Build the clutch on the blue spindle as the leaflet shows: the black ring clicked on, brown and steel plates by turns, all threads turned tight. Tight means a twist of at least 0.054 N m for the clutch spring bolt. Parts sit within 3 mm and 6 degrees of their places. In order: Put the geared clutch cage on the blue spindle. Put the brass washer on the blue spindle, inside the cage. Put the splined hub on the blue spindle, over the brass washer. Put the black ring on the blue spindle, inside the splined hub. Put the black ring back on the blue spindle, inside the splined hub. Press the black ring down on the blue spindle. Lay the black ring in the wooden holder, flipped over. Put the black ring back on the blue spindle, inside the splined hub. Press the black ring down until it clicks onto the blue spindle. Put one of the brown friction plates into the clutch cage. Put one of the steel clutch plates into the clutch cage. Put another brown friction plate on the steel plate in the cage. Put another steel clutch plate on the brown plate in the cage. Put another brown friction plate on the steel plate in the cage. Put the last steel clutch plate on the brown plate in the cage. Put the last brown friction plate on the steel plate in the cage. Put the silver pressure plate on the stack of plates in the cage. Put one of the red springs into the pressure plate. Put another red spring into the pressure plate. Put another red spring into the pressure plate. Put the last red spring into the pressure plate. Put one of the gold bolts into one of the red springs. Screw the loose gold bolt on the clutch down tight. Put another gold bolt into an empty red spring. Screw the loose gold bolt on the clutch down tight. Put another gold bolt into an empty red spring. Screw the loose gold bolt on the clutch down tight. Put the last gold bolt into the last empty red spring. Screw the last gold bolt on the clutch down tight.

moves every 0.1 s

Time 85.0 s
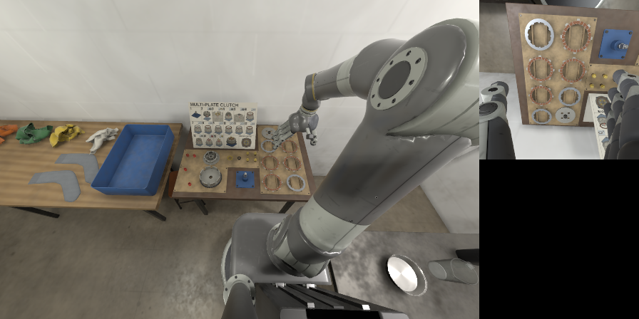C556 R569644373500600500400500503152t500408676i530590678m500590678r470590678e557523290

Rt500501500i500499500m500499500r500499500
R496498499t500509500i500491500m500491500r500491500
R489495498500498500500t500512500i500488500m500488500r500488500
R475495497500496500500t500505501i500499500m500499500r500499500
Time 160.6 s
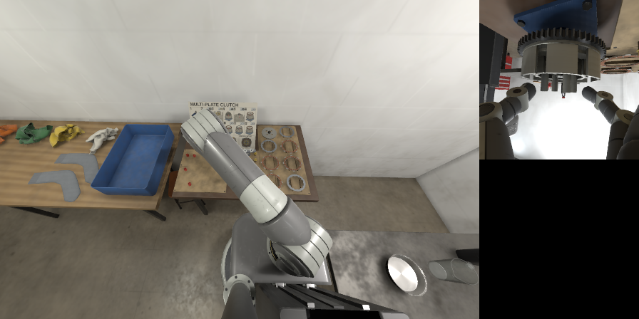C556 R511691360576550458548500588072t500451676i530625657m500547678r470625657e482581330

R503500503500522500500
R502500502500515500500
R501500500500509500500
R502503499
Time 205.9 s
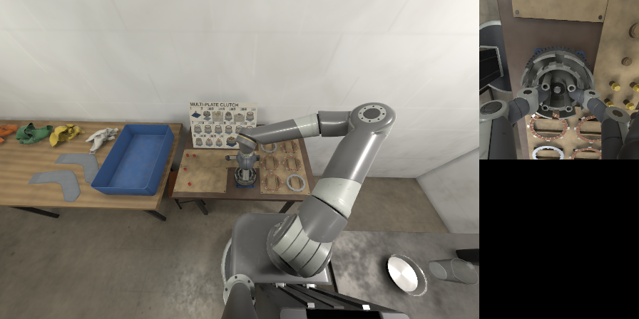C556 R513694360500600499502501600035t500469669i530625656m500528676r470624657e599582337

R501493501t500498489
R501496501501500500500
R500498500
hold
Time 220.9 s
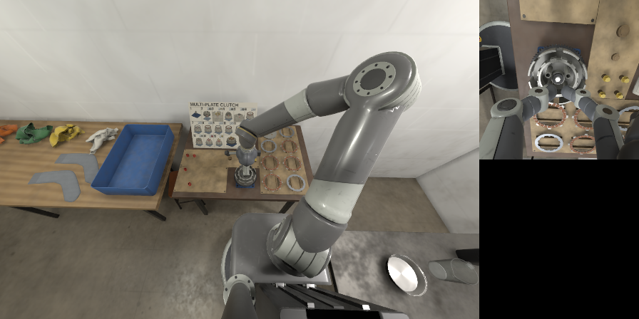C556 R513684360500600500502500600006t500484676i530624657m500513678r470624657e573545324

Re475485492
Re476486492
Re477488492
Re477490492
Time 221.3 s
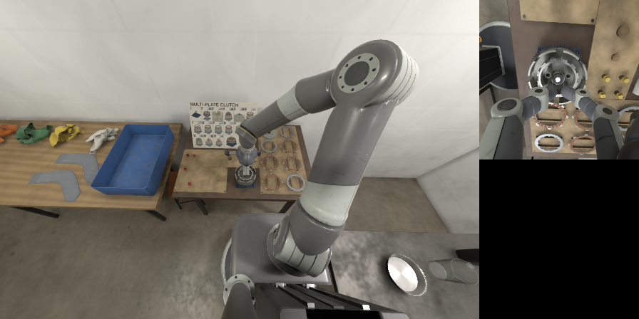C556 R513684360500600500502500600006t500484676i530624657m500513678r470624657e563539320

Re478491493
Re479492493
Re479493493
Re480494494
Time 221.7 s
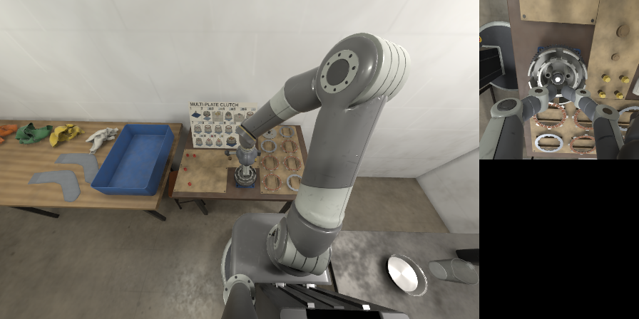C556 R513683360500600500502500600006t500484676i530624657m500513678r470624657e553535317

Re481494494
Re482495494
Re482496494
Re482497494
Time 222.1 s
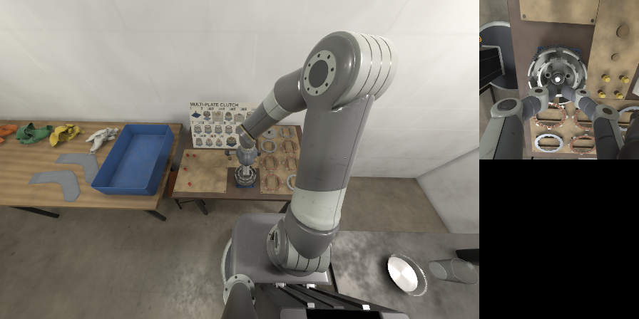C556 R513683360500600500502500600006t500484676i530624657m500513678r470624657e545533315

Re485498495
hold
hold
R501504500500500499500
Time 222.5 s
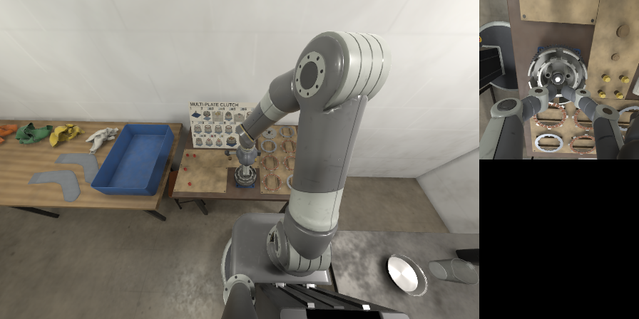C556 R513684360500600500503500600006t500484676i530624657m500513678r470624657e541532313

R501510500
R500514500
R501515499
R501514500
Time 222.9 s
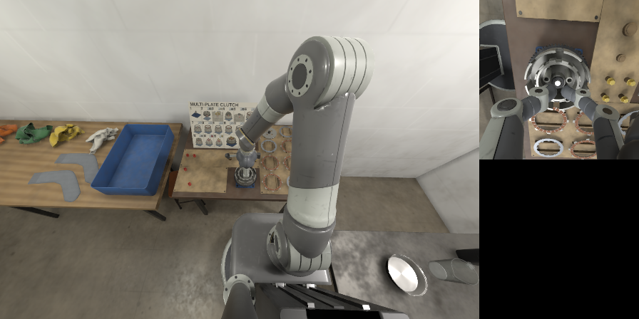C556 R513690360501600500503500600006t500484676i530624657m500513678r470624657e540535317

R500512499
R500508500
R501504500
hold
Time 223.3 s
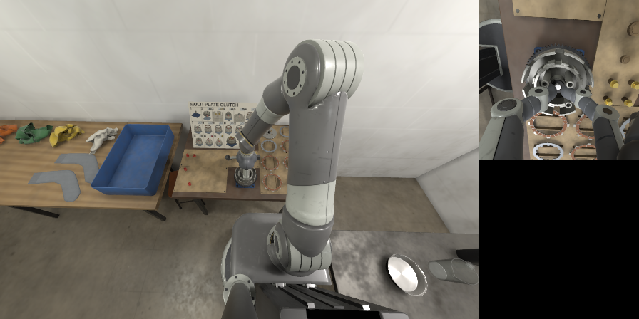C556 R513693360501600500502500600006t500484676i530624657m500513678r470624657e539537320

hold
R499500500
R499501499
R499502499
R500502500
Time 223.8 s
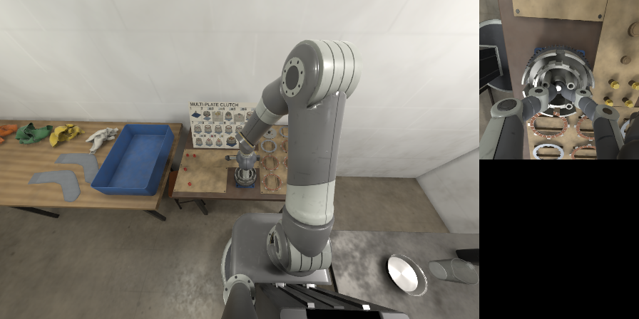C556 R513693360501600500502500600006t500484676i530624657m500513678r470624657e538537321

R500503500
R500503500
R500504500
R500506500
R500507500
R500508500
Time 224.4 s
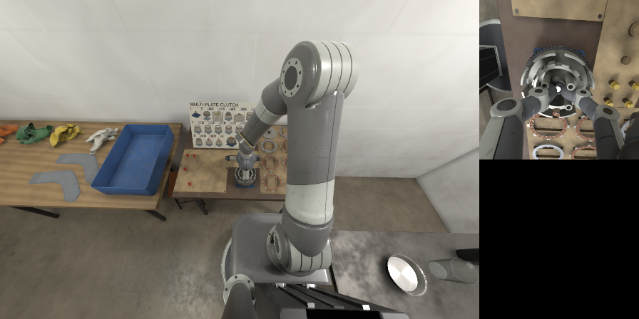C556 R513694360500600500502500600006t500484675i530624657m500513677r470624657e538538322

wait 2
R500509500t500503499i500498502m500496499r500498502
R500511500t500507498i500494505m500491497r500494505
R500512500t500509497i500493506m500487495r500493506
R500513500t500512496i500492506m500482493r500492506
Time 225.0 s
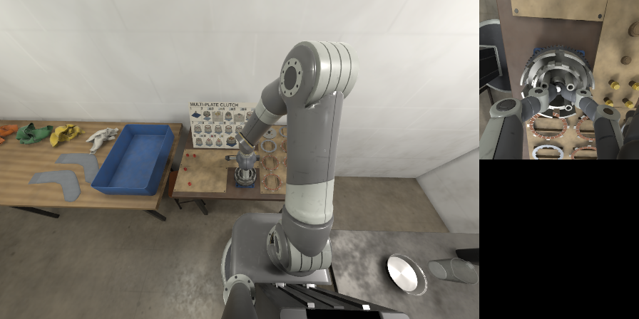C556 R513694361500600500502500600004t500485675i530619662m500513676r470619662e538538322

R500514499t500514494i500492506m500479491r500492506
R500515499t500511496i500492506m500481492r500492506
R501516499t500511496i500492505m500480492r500492505
R501517499t500512495i500492505m500479491r500492505
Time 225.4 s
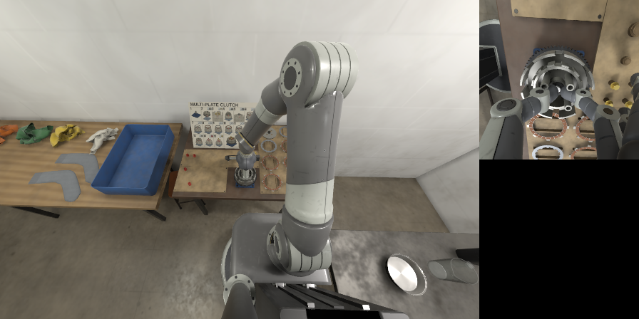C556 R513694361500600500502500600002t500487674i530609669m500512676r470609669e538538323

Rt500513495i500492505m500478490r500492505
Rt500514495i500492504m500477490r500492505
Ri500493504m500476489r500493504
Rt500515494i500496502m500475489r500496502
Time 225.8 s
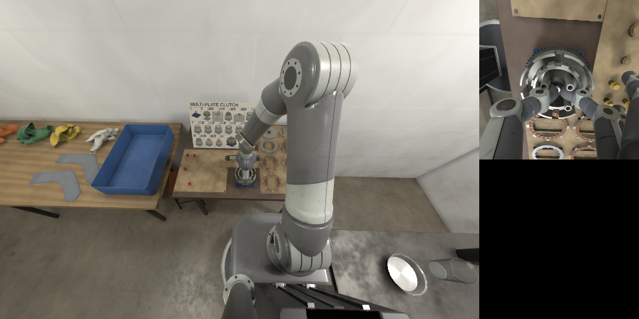C556 R513694361500600500502500600002t500487673i530600674m500512676r470600674e538538323

Rt500516494m500474488
R500518499t500517493m500473487r500499500
R500519499
R501520499t500518493i500498501m500471486r500498501
hold
R501521499t500519491i500497501m500469484r500498501
hold
Ri500498501r500498501
hold
Rt500522490i500499501m500466481r500498501
Rt500523490m500465481
Rt500524489m500464480
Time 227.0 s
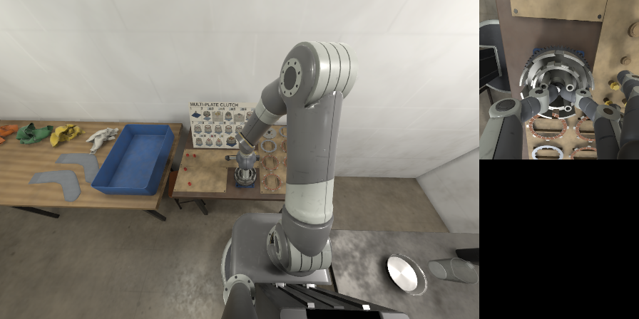C556 R513694361500600500502500600002t500486673i530595676m500512676r470595676e538538323

hold
Rt500523490i500499500m500465481
R500517499t500521491m500468483
R500514499t500520492m500469485
R500509498t500519493m500471486
R501503498t500518493m500472487
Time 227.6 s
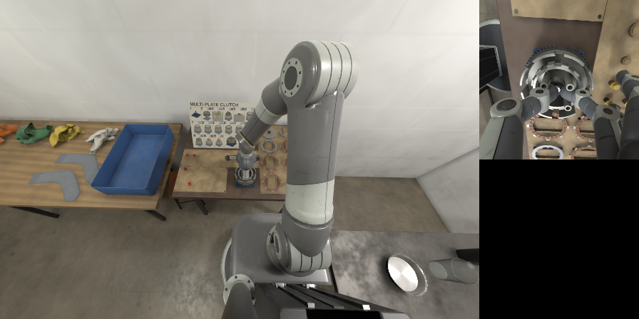C556 R513694360500600500502500600002t500487674i530594676m500512676r470595676e538538322

R500499499t500516494m500475488
R500494499t500512495m500480491
R500488499t500508497m500486494r500499500
R500485499t500505498m500490496
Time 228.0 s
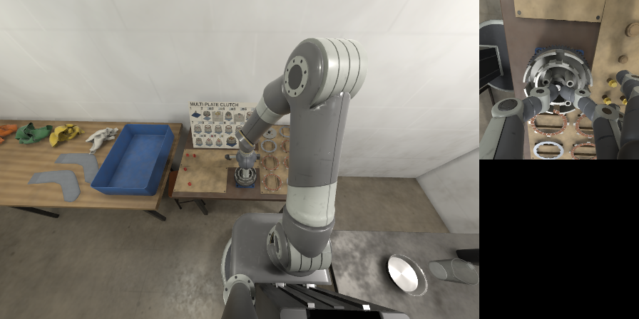C556 R513690360500600500502500600001t500487675i530594676m500511677r470594676e539536319

R500485500t500503498m500494497
R501486501t500502499i500501500m500496498r500501500
R500489500t500501499i500505498m500498499r500505498
R500492500t500501500i500509496m500499500r500509496
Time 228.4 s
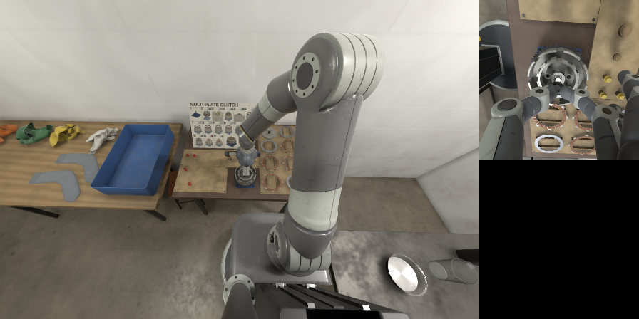C556 R513684360500600500502500600002t500486675i530597675m500511677r470597675e540533314

Rt500500501i500511494m500501500r500511494
Ri500512493r500512493
R500501500t500499500i500511493r500511493
Rt500497500i500516489m500503501r500516489
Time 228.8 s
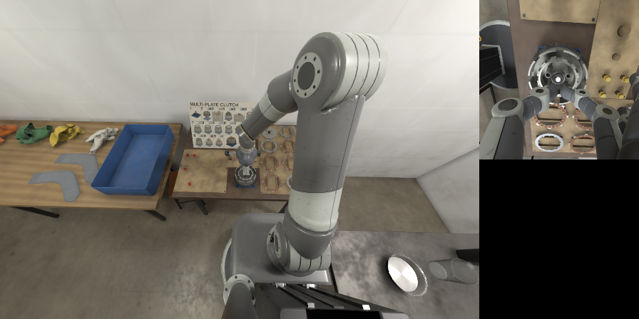C556 R513684360501600500502500600003t500486676i530611667m500512677r470611667e540532313

Ri500514490r500513490
Ri500510492m500503502r500511492
Rt500488504m500512504r500506495
Rt500469508i500502498m500536508
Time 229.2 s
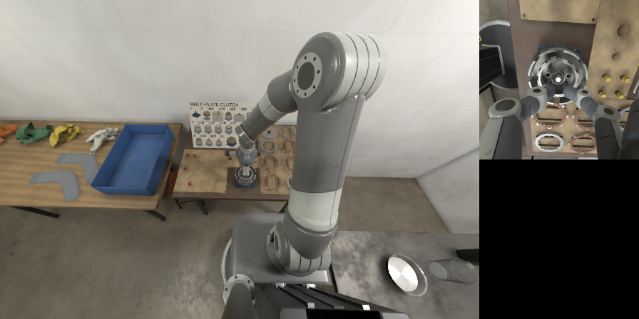C556 R513684360501600500502500600018t500479678i530621661m500520680r470624658e540532313

R500500500t500441505i500503497m500560503
Rt500434497i500505496m500563496r500504497
Rm500544493
Rt500472492r500503497
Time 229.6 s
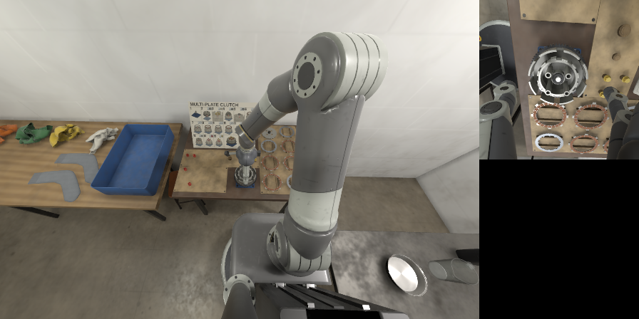C556 R513684360501600500502500600150t500414679i530624657m500587680r470625657e540532313

Ri500501499m500507497
hold
Rt500502499m500496499
Rt500511500m500489500
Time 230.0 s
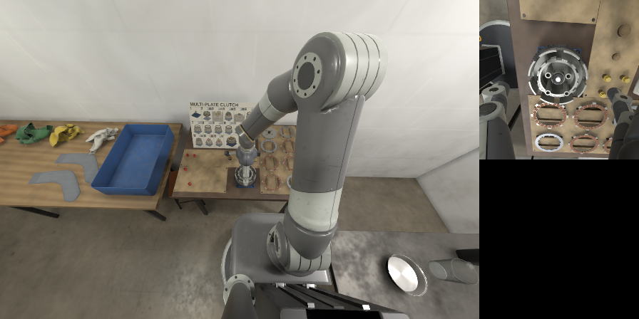C556 R513684360501600500502500600152t500410677i530625657m500587678r470625657e540532313

Rm500488500
Rt500510499m500489500
Rt500508499m500489500
Rt500507499m500489499
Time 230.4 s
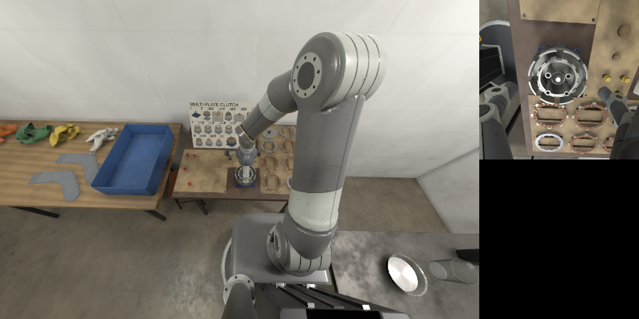C556 R513684360501600500502500600126t500423676i530625657m500572678r470625657e540532313

Rt500506500m500489500
Rt500507500m500489500
Rt500508500m500488500
Rt500508500m500488500
